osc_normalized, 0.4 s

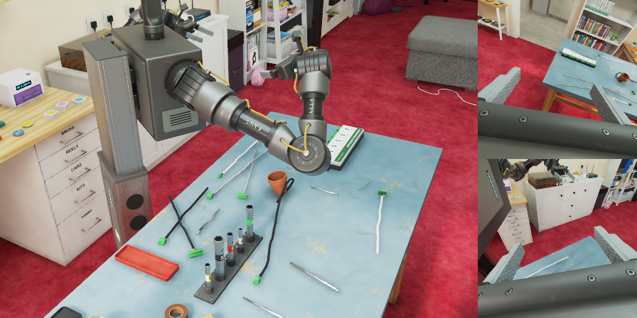R 374 -217 423, 0 95 -31, 96 9 27, 110. L 437 465 327, 62 -73 -29, -75 -66 6, 110. Base. Camera -429 -1437 966, 40 75 -52, 88 -48 -2

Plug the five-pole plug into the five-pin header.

[0.059, -0.065, -0.081, -0.033, 0.030, -0.055, -0.87, 0.000, 0.000, 0.000, 0.000, 0.000, 0.000, -1.00, 0.000, 0.000, 0.001]
